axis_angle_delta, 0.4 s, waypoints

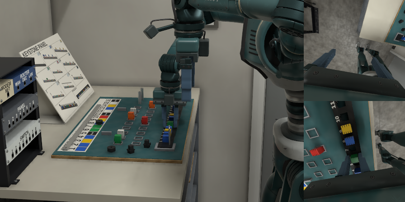R 388 -194 916, 1 0 -100, -100 0 -1, 26. L 292 297 1181, 0 0 -100, 0 -100 0, 110. Base. Camera 216 1381 1487, 14 -95 -30, -99 -14 -2

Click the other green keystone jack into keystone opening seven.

right position: 0.0 0.0 0.9; rotation: 0.30 0.95 -0.07 0.1; gripper: 3.5
left position: 0.0 0.0 0.0
base: 0.0 0.0 0.0
